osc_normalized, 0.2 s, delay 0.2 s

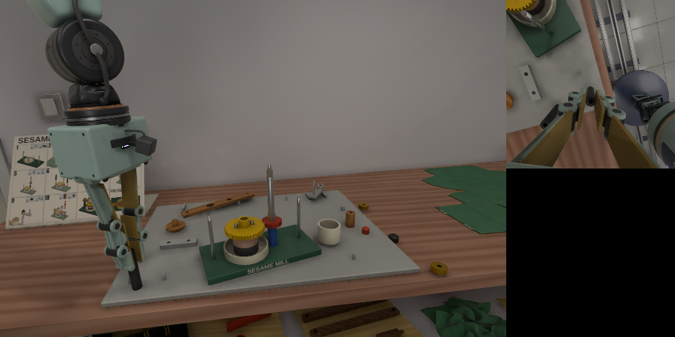R 325 -347 88, 0 0 -100, -91 41 0, 17. Base. Camera -128 -547 372, 95 -7 -30, -10 -99 -6

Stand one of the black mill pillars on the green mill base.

[0.001, -0.007, 0.073, 0.001, 0.001, 0.021, 0.84, 0.000, 0.000, 0.000]
